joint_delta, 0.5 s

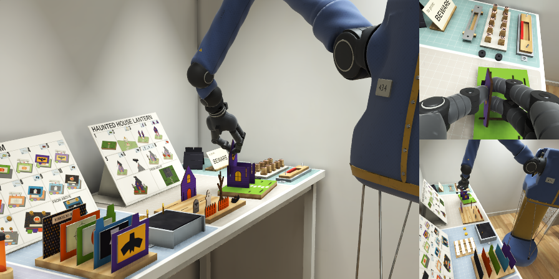R joints -6 126 -52 119 -62 -5 -28, 145 -888 146, -50 -39 -77, -68 73 7, 0, tips 0 -11 176, 15 10 177, -15 9 177. Torso joints 714. Base. Camera 1143 1126 551, -41 -90 -17, -91 41 0

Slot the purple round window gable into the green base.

R497493500500501494503500t500511495i500492497m500492497 B500500500
